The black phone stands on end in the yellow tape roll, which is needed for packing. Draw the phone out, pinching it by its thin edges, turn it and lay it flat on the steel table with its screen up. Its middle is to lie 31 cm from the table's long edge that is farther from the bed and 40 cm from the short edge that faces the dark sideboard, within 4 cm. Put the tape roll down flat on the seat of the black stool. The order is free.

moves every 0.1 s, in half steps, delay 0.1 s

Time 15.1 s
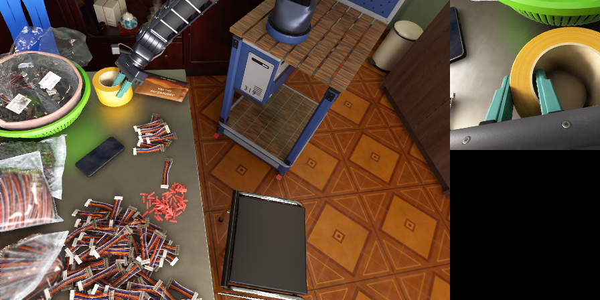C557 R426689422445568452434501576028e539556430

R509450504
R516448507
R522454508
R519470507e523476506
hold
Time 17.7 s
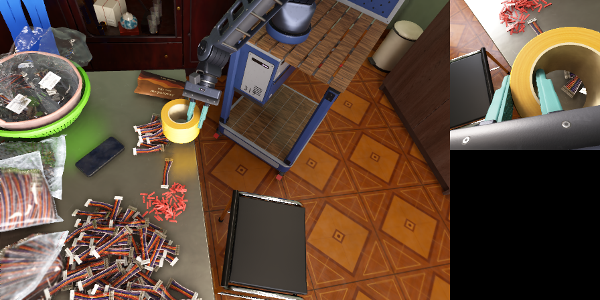C557 R500678381482568429403499524028e582535433

R640516418500464502500e553510488
R640516418500464502500e552512486
R638526418500464502500e551520481
R630538422500466502500e550532471
R621558427500472502500e547552457
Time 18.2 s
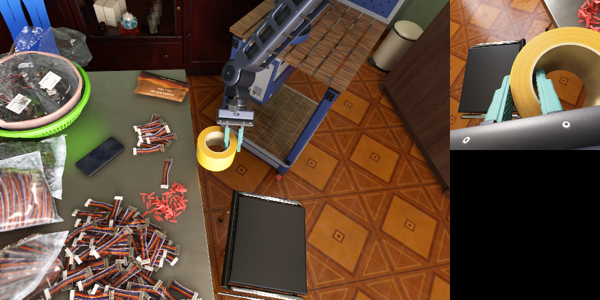C557 R531683363502568427400499496028e594537430

R610578433500478500500e547570445
R600598437500482500500e545588435
R591612439500486502500e544600431
R587618444500488502500e543604435
R585616444500488502500e544606439
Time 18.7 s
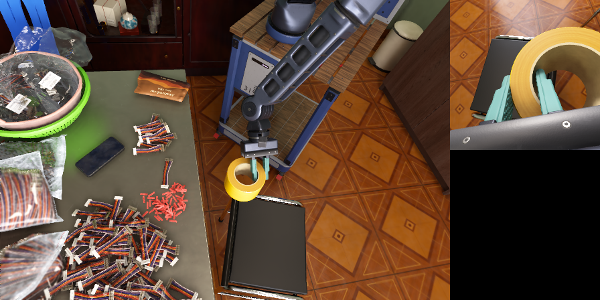C557 R556701347515569429402499478028e604553418

R585616444500488502500e543608445
R587618442498488502500e544612449
R587620442498488502500e542614454
R587620444498488502500e539616458
R584618446500488502500e536616465
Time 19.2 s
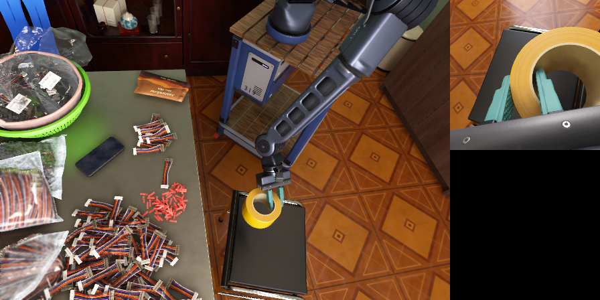C557 R578731333523569431405498467028e614582404

R576616450500490502500e533614470
R558614461500492502500e524612473
R542608472e516608477
R522596486498496502500e509596482
R509580492e504582487
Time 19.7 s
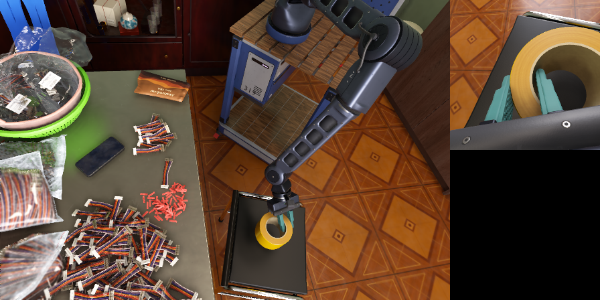C557 R592757323528569433408499461028e619606399

R500560500e500562490
R498542502e499544494
R498524502e499526496
R498512500e502516498
Re502508500
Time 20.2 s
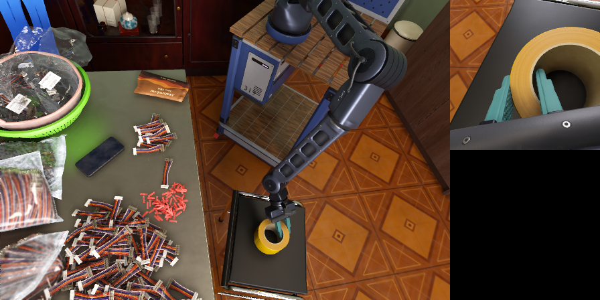C557 R593768323528569433408498460028e618615397

hold
hold
R500506500498502500530
hold
hold
hold
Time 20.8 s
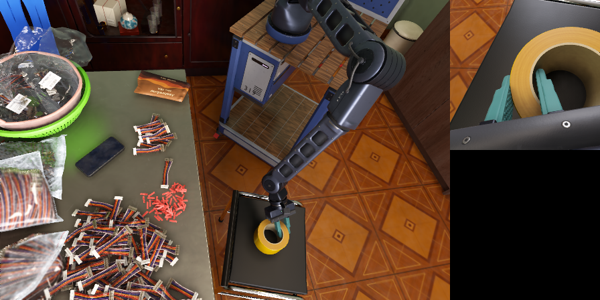C557 R593768323528568433408499460028e618615397

hold
hold
hold
hold
R498492500
R498482502
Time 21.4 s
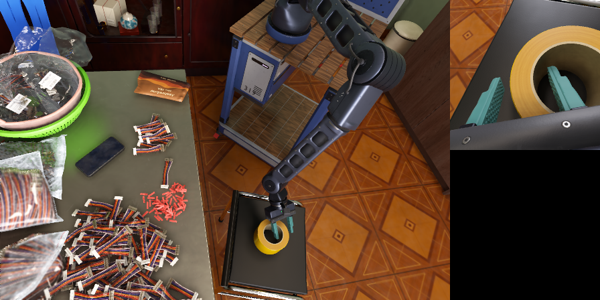C557 R593769323528568432408498461058e619616397

R497462505
R497440509e506442509
R494414511500500500512e507420515
R495396515e508402521
R491386518500498500524e503392526
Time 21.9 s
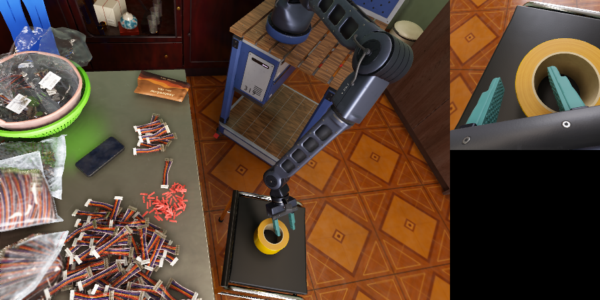C557 R592759324528568432408498461058e619607399

R491386520e501392528
R493402518502500500505
R496424513
R497454509
R497478505
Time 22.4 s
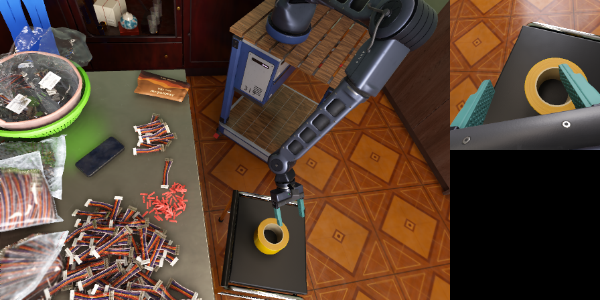C557 R591736328528568433408498461086e619585404

hold
hold
hold
hold
hold
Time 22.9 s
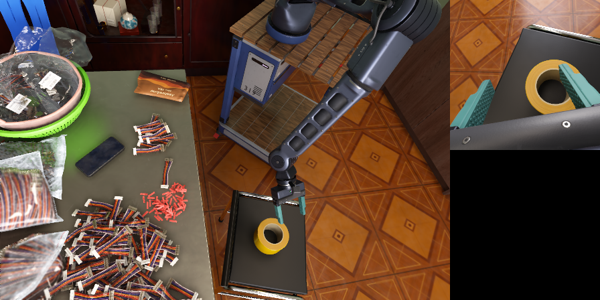C557 R590734329528569433408499461086e619583405

hold
hold
hold
hold
hold
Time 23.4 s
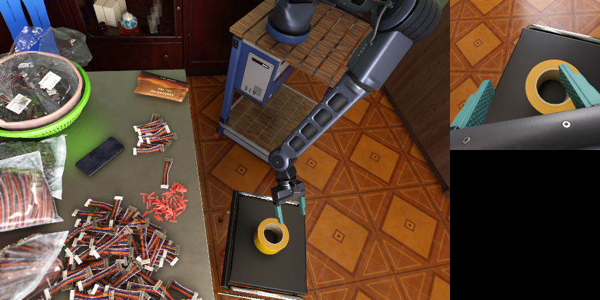C557 R590734329528569433408499461086e619583405

done
